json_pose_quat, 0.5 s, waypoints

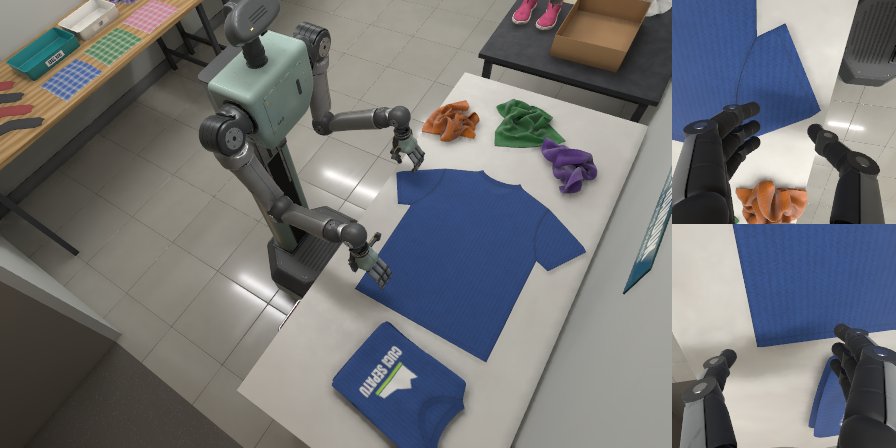R 554 -246 911, 13 1 -99, 99 -1 13, 113, tips 0 -66 145, 23 64 147, 0 64 147, -23 64 147. L 442 234 912, 14 0 -99, -99 -1 -14, 55, tips 0 37 145, 23 -36 146, 0 -36 146, -23 -36 146. Base. Camera 971 -744 2266, -39 38 -84, 83 54 -14
{"right": {"position": [0.554, -0.246, 0.911], "rotation": [0.042, 0.710, 0.701, 0.049], "gripper": 0.113, "thumb": [0.000, -0.066, 0.145], "index": [0.023, 0.064, 0.147], "middle": [0.000, 0.064, 0.147], "ring": [-0.023, 0.064, 0.147]}, "left": {"position": [0.442, 0.234, 0.912], "rotation": [0.047, -0.707, 0.704, -0.049], "gripper": 0.055, "thumb": [0.000, 0.037, 0.145], "index": [0.023, -0.036, 0.146], "middle": [0.000, -0.036, 0.146], "ring": [-0.023, -0.036, 0.146]}, "base": [0.000, 0.000, 0.000]}

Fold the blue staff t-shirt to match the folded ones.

{"right": {"position": [0.553, -0.249, 0.888], "rotation": [0.029, 0.712, 0.701, 0.036], "gripper": 0.081, "thumb": [0.000, -0.053, 0.145], "index": [0.023, 0.043, 0.147], "middle": [0.000, 0.043, 0.147], "ring": [-0.023, 0.043, 0.147]}, "left": {"position": [0.440, 0.236, 0.889], "rotation": [0.034, -0.706, 0.706, -0.036], "gripper": 0.056, "thumb": [0.000, 0.038, 0.145], "index": [0.023, -0.036, 0.147], "middle": [0.000, -0.036, 0.147], "ring": [-0.023, -0.036, 0.147]}}
